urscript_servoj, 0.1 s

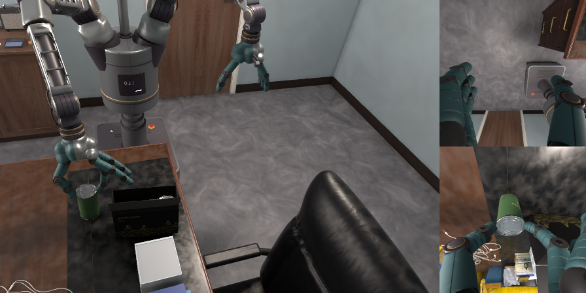R joints 11 55 7 74 -35 37 -75, 913 -265 911, 27 4 -96, -1 100 4, 70, tips 0 -56 231, 37 164 206, 0 42 237, -37 164 206. L joints 0 18 -29 106 -12 50 70, 558 499 1095, 0 -1 -100, 0 -100 1, 202, tips 0 120 232, 37 -117 235, 0 -117 235, -37 -117 235. Torso joints 143. Camera 1884 -137 1975, -69 29 -66, 30 95 10
servoj([0.1858, 0.9646, 0.1211, 1.2879, -0.6067, 0.6473, -1.3146]) # right
rq_move(166) # right
set_thumb([0.000, -0.056, 0.231]) # right
set_index([0.037, 0.164, 0.206]) # right
set_middle([0.000, 0.042, 0.237]) # right
set_ring([-0.037, 0.164, 0.206]) # right
servoj([-0.0060, 0.3080, -0.5059, 1.8429, -0.2072, 0.8791, 1.2197]) # left
rq_move(0) # left
set_thumb([0.000, 0.120, 0.232]) # left
set_index([0.037, -0.117, 0.235]) # left
set_middle([0.000, -0.117, 0.235]) # left
set_ring([-0.037, -0.117, 0.235]) # left
set_torso([0.143])

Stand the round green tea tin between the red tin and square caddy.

servoj([0.1765, 0.9362, 0.1246, 1.2921, -0.5992, 0.6732, -1.3087]) # right
rq_move(186) # right
set_thumb([0.000, -0.048, 0.230]) # right
set_middle([0.000, 0.032, 0.235]) # right
servoj([-0.0062, 0.3066, -0.5062, 1.8443, -0.2077, 0.8786, 1.2198]) # left
set_index([0.037, -0.117, 0.234]) # left
set_middle([0.000, -0.117, 0.234]) # left
set_ring([-0.037, -0.117, 0.234]) # left
